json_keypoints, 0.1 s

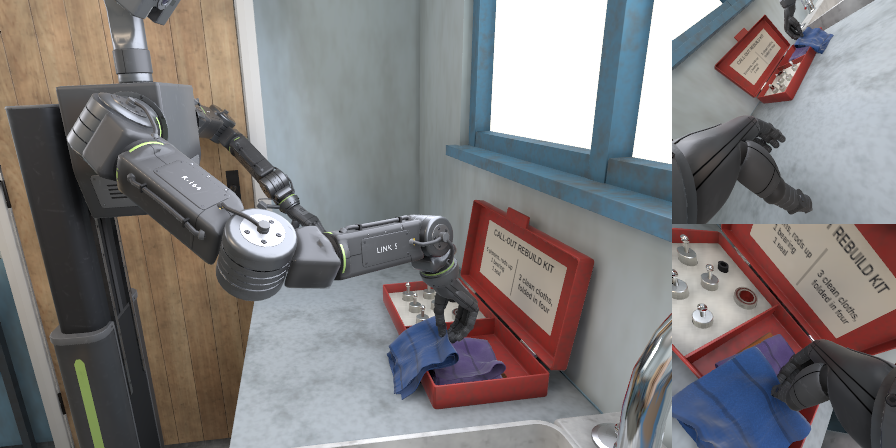R 595 -226 86, -25 -4 -97, 96 15 -26, 0, tips 14 34 104, 17 49 104, 6 45 107, -10 41 102, -23 42 92. L 359 278 97, 4 -3 -100, -82 57 -5, 72, tips 13 3 104, 17 -82 105, 4 -82 105, -10 -82 102, -24 -82 89. Base. Camera 348 -926 514, 8 96 -28, 99 -9 -5
{"right": {"points": [624.7, -221.2, 201.9, 585.0, -228.0, 88.4, 604.1, -225.0, 83.3], "thumb": [14.2, 34.4, 103.5], "index": [16.9, 48.7, 103.9], "middle": [5.6, 44.5, 106.7], "ring": [-10.5, 40.8, 102.1], "little": [-23.3, 42.5, 91.7]}, "left": {"points": [353.7, 282.1, 216.8, 321.1, 304.4, 94.5, 396.9, 252.0, 99.5], "thumb": [12.6, 3.2, 104.3], "index": [17.3, -81.8, 105.2], "middle": [3.6, -81.6, 105.4], "ring": [-10.4, -81.9, 102.4], "little": [-23.5, -82.2, 88.8]}, "base": [0.0, 0.0, 0.000]}

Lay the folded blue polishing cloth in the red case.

{"right": {"points": [634.5, -221.0, 200.5, 596.3, -228.0, 86.6, 615.4, -225.0, 81.7], "thumb": [15.9, 56.9, 91.6], "index": [16.6, 38.5, 99.8], "middle": [4.0, 34.5, 101.0], "ring": [-10.4, 40.7, 102.1], "little": [-23.2, 43.0, 91.7]}, "left": {"points": [353.5, 282.3, 216.8, 320.8, 304.5, 94.4, 396.8, 252.0, 99.5], "thumb": [12.7, 3.4, 104.9], "index": [17.3, -82.0, 105.2], "middle": [3.6, -81.3, 105.3], "ring": [-10.4, -82.1, 102.4], "little": [-23.4, -82.6, 89.1]}, "base": [0.1, -0.1, 0.000]}
